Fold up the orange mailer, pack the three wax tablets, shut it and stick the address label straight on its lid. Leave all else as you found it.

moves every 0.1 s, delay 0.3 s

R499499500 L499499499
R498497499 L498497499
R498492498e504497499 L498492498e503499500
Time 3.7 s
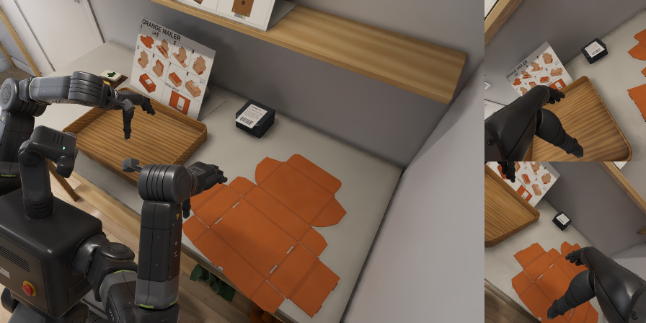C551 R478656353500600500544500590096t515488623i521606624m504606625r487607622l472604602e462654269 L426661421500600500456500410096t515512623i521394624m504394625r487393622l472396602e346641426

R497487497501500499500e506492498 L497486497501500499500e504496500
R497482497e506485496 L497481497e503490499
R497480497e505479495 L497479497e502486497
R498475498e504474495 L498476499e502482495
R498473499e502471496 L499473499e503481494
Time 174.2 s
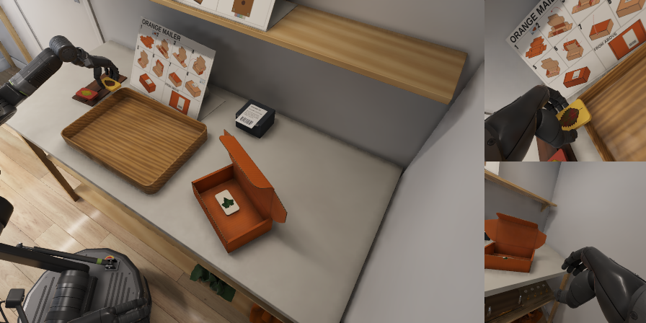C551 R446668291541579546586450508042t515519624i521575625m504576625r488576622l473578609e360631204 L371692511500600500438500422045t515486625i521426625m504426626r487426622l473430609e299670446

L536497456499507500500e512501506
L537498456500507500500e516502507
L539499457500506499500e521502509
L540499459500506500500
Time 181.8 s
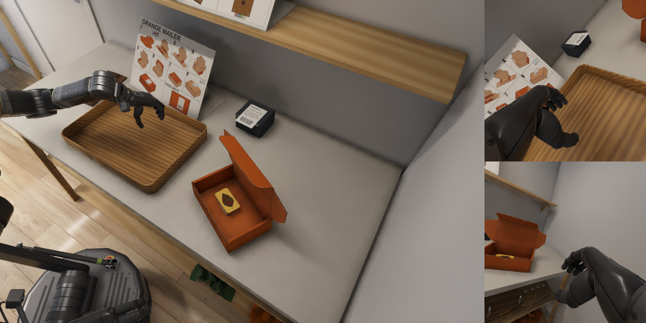C551 R447668291541579546586450508042t515519624i521575625m504576625r488576622l473578609e359631204 L420691457501600500420500440063t515492625i521415626m504415626r487414622l473412609e327671455

L458500539500494501500
L458500538500494500500
L458500538500493500500
L457500536500492501500
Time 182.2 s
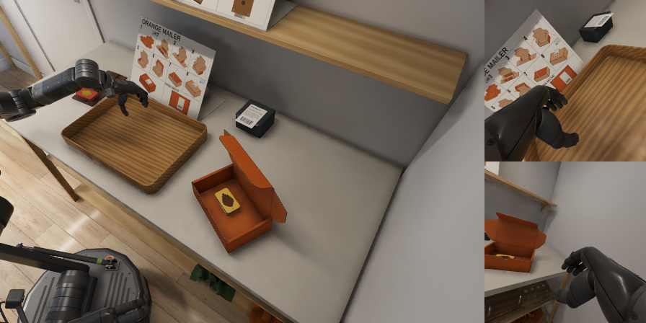C551 R447668291541579546586450508042t515519624i521575625m504576625r488576622l473578609e359631204 L402691474500600500425500434063t515492625i521415626m504415626r487414622l473412609e311671451

L457501536501492501500
L456502536501492501500
L455502535500492501500e480495490
L456502533500492500500e482494491
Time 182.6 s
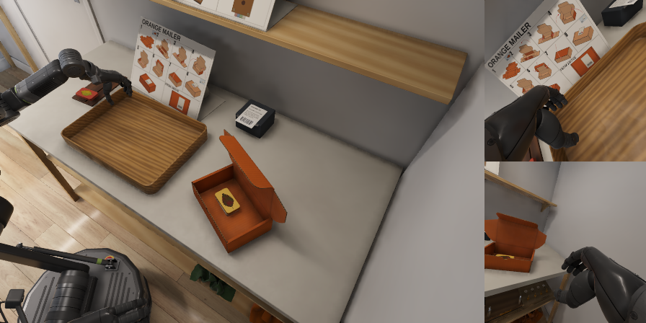C551 R446668291541579546586450508042t515519624i521575625m504576625r488576622l473578609e359631204 L384691489500600499432500427063t515492625i521415626m504415626r487414622l473412609e299671445

L457503530500492500500
L459503527501493500500
L460504524501493501500
L462504522500493501500
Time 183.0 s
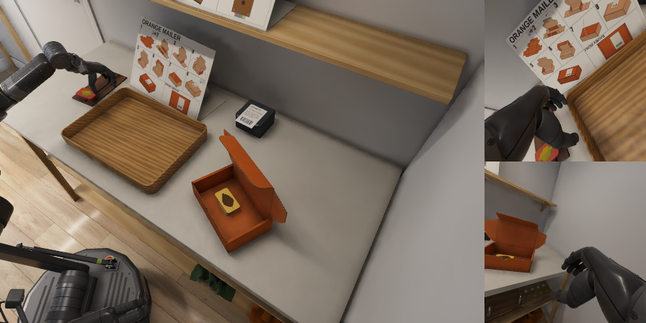C551 R446668291541579546586450508042t515519624i521575625m504576625r488576622l473578609e359631204 L365692504500600499441500419063t515492625i521415626m504415626r487414622l473412609e291669441

L462505521500493500500
L462507519501494500500
L465507516501494501500
L476504510500496501500
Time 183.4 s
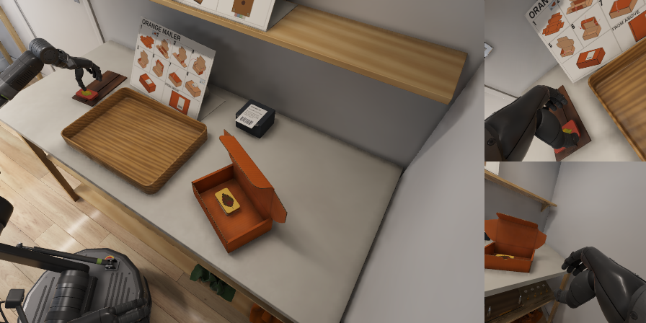C551 R446668291541579546586450508042t515519624i521575625m504576625r488576622l473578609e360631204 L347694515500600499450500414063t515492625i521415626m504415626r487414622l473412609e287668437

L489501504500498500500
hold
hold
L502499500
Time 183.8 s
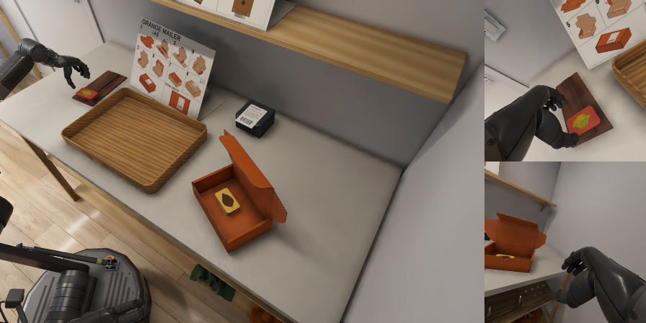C551 R446668291541579546586450508042t515519624i521575625m504576625r488576622l473578609e360631204 L333697522500600500457500410063t515492625i521415626m504415626r487414622l473412609e284667435

hold
L502502499r500501500
L506515497t500495500i500502500m500502500l500501500
L510529495t500499500i500501500m500501500l499500500
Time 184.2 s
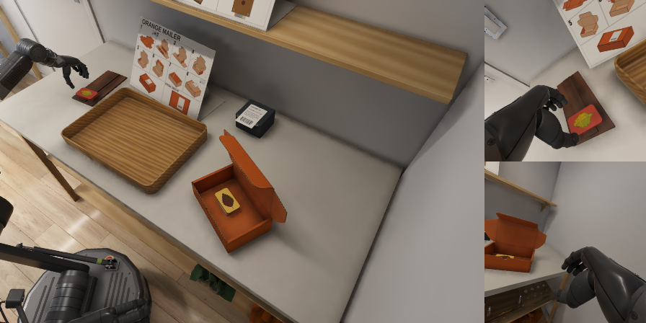C551 R447668291541579546586450508042t515519624i521575625m504576625r488576622l473578609e360631204 L332697522500600500457500410063t515492625i521415626m504415626r487414622l473412609e284667435

L508534496t500496500i500502500m500502500l500501500
L503530497t500501500i500499500m500499500l500499499
L501520499
L500510499i500499500m500499500l499500500
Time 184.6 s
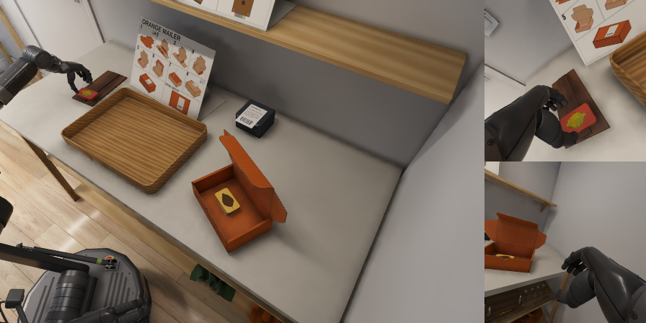C551 R446668291541579546586450508042t515519624i521575625m504576625r488576622l473578609e360631204 L335705521500600500457500410059t515490625i521416626m504416626r488415622l472412610e285670434

L500503500l500501500
L500503499t500501500
hold
Lt500498500i500502500m500502500r500503500l500503500
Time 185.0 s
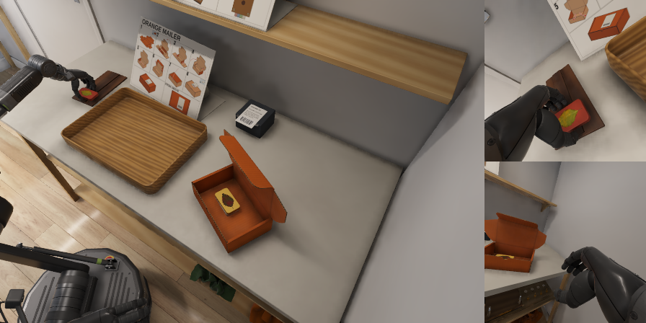C551 R446668291541579546586450508042t515519624i521575625m504576625r488576622l473578609e360631204 L335712520501600501457501410060t515490625i521415626m504416625r488415622l472412609e287673431

Lt500492500i500508500m500508500r500508500l500508500
Lt500489500i500512500m500512500r500512500l500512500
Lt500490500r500505500l500505500
Lt500497500i500501500m500498500l499500500
L500503499t500490498i500502499m500497499l500497500
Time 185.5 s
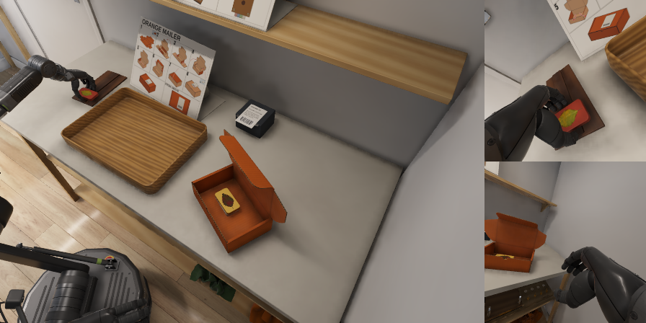C551 R446669291541579546586450508042t515519624i521575625m504576625r488576622l473578609e360631204 L335712521501600501457501410057t515488625i521416626m504417625r488418622l473417609e287673431

Lt501484497i500505499m500499499
Lt501483497i500507499
L500501500r500503500
L501492500
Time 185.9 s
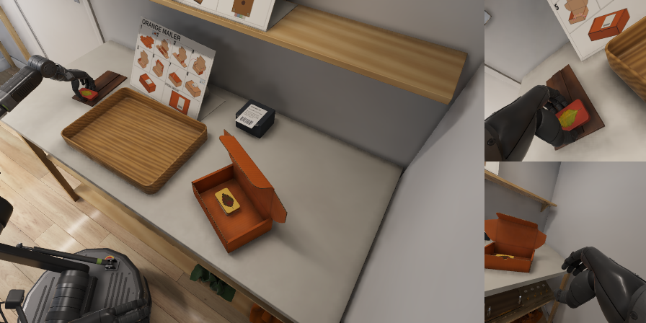C551 R446669291541579546586450508042t515519624i521575625m504576625r488576622l473578609e360631204 L335712520501600501457501410051t515486625i521419626m504422625r487423622l472422609e287673431

L501481501499500501500
L501467501t500484497i500510499m500507499l500504500
L501461499
L502472499r501504499
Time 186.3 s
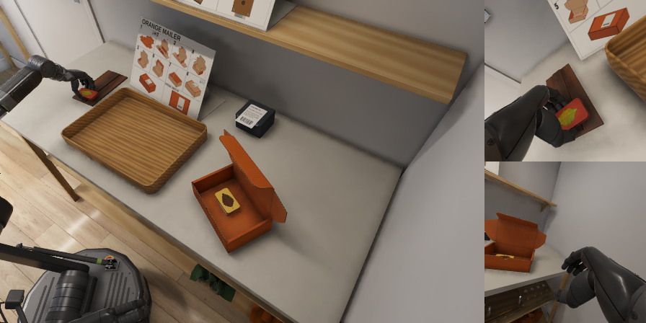C551 R446669291541579546586450508042t515519624i521575625m504576625r488576622l473578609e360631204 L335711520501600500457501410046t516482624i521421625m504421625r487423622l473421609e287673431

L501489499i500509499
hold
hold
hold
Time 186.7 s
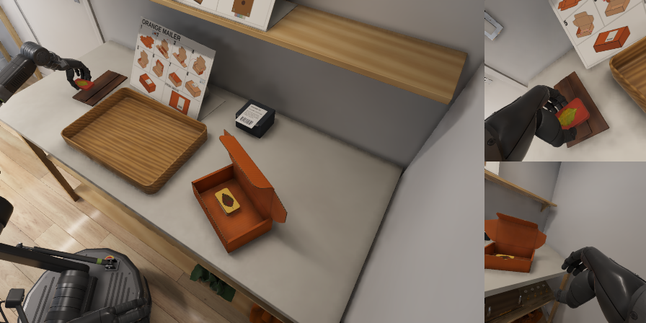C551 R446668291541579546586450508042t515519624i521575625m504576625r488576622l473578609e360631204 L335699520500600500457500410045t516482624i521422625m504423625r487423622l473425609e285669434

hold
L502499499
hold
L502499499
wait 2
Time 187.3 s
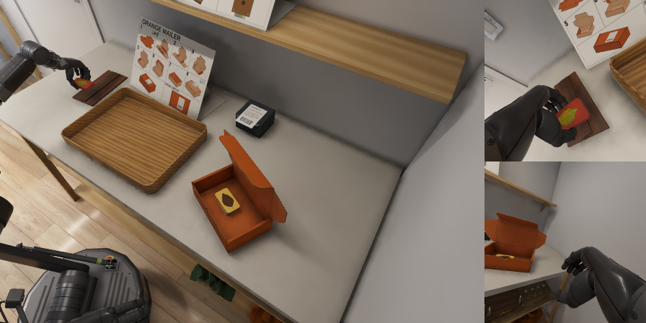C551 R446668291541579546586450508042t515519624i521575625m504576625r488576622l473578609e360631204 L335699520500600500457500410045t516482624i521422625m504423625r488423622l473425609e285668435

hold
L521493490500503500500
L542488480500507500500
L552486474500508501500
L550489473500508501500
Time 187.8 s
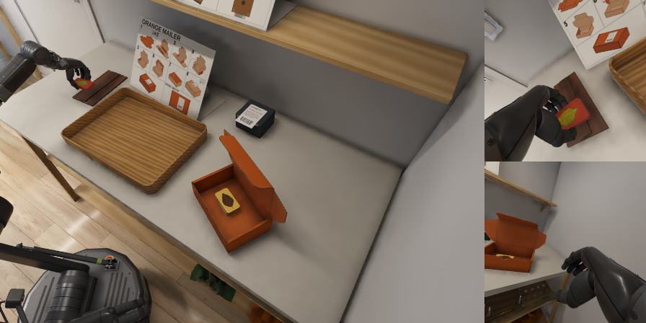C551 R446668291541579546586450508042t515519624i521575625m504576625r488576622l473578609e360631204 L335699520500600500457500410045t516482624i521422625m504423625r488423622l473425609e285669434

L549491471500509500500
L549493469500509499500
L548495467500508500500
L547496466499508500500
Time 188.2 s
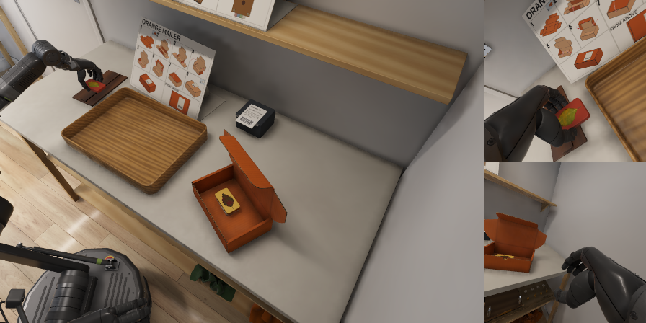C551 R447669291541579546586450508042t515519624i521575625m504576625r488576622l473578609e360631204 L354694511499600500448500415045t516482624i521422625m504423625r488423622l473425609e289669438

L545497465499508500500e516500512
L545498464500508500500e517500513
L545498464500508500500t499483497r500503500e520500514
L544499463499508499500
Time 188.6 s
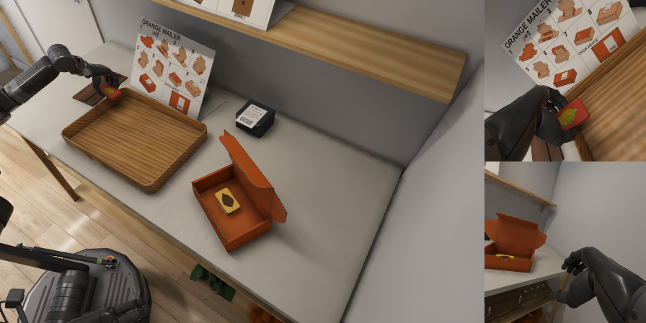C551 R446668291541579546586450508042t515519624i521575625m504576625r488576622l473578609e360631204 L374692497499600500438500422045t516482624i521422625m504423625r488423622l473425609e295671442

L543499463499507499500
L543500462500506500500
L543499461500506500500
L542499461500506500500
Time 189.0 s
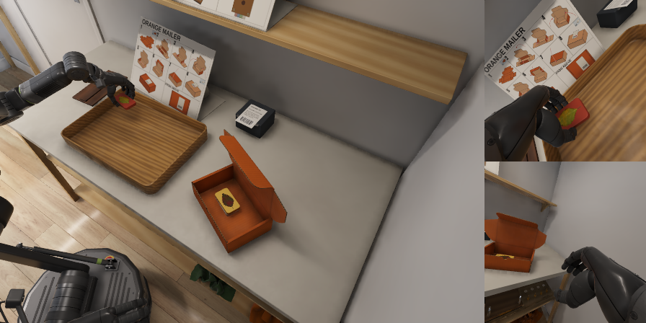C551 R446668291541579546586450508042t515519624i521575625m504576625r488576622l473578609e359631204 L393692482499600500429500429045t516482624i521422625m504423625r488423622l473425609e304671448

L542499460500506500500
L542499460500505500500
L542500461499505499500
L543500462499504499500
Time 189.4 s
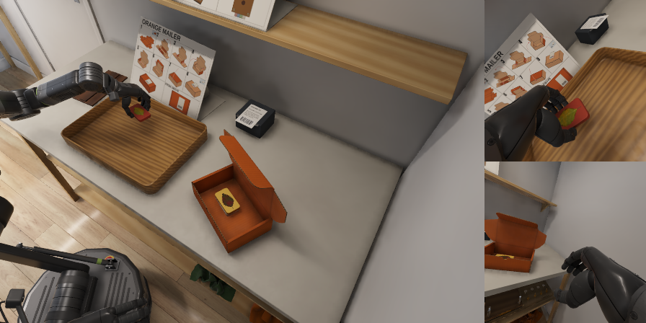C551 R447668291541579546586450508042t515519624i521575625m504576625r488576622l473578609e359631204 L410692466499600500423500436045t516482624i521422625m504423625r488423622l473425609e318671454

L543500462499503500500
L543499462500502500500
L544499461500502499500
L543499462500502499500
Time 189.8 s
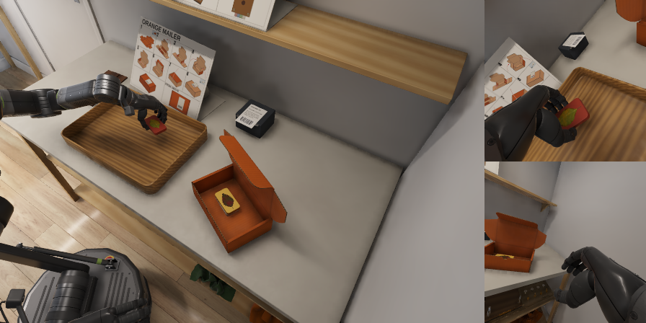C551 R447669291541579546586450508042t515519624i521575625m504576625r488576622l473578609e359631204 L428692450499600500419500441045t516482624i521422625m504423625r488423622l473425609e337672455

L543498463
L543498462499502500500
L542499461
L541499461500502499500
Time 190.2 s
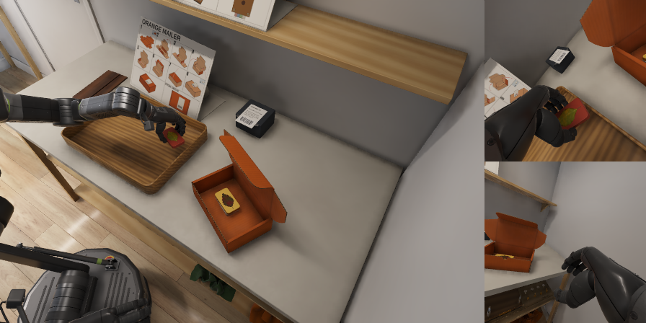C551 R447669291541579546586450508042t515519624i521575625m504576625r488576622l473578609e359631204 L446692434499600500418500443045t516482624i521422625m504423625r488423622l473425609e358675446

L540499460500502499500
L538499458
L536499457500501499500
L535500456
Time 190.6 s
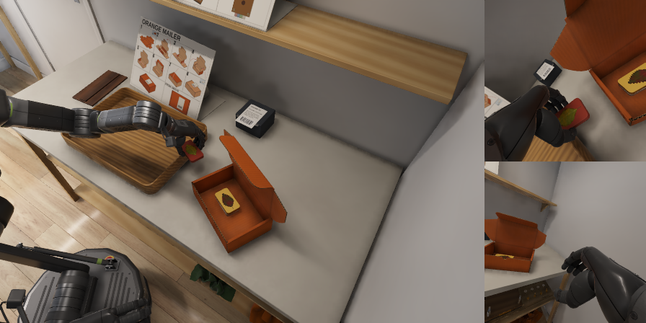C551 R447669291541579546586450508042t515519624i521575625m504576625r488576622l473578609e359631204 L464692418499600500416499445045t516482624i521422625m504423625r488423622l473425609e377675433

L535500455500501499500
L533503457
L527517463500502499500
L520532473500503499500
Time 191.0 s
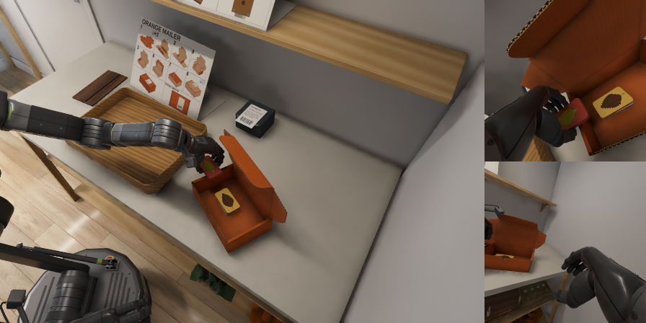C551 R447669291541579546586450508042t515519624i521575625m504576625r488576622l473578609e359631204 L480692400499600500415499447045t516482624i521422625m504423625r488423622l473425609e392671417

L510538486499503499500
L502535496
L498526502
L498514502t499487498i499506499m501505499r500503499
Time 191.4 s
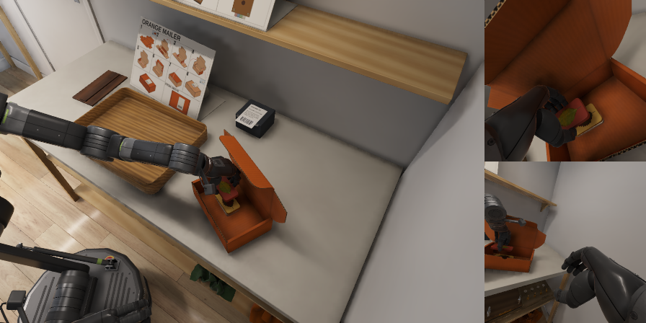C551 R447669290541579546586450508042t515519624i521575625m504576625r488576622l473578609e359631204 L492699384499600501414500449045t516482624i521422625m504423625r488423622l473425609e400666403

L499505501t500496500i500502500m500502500r500501500
Lt500501500i500499500m500499500r500499500l500499500
Lt500501500i500498500m500498500r500498500l500498500
Lt500501500i500498500m500498500r500497500l500497500
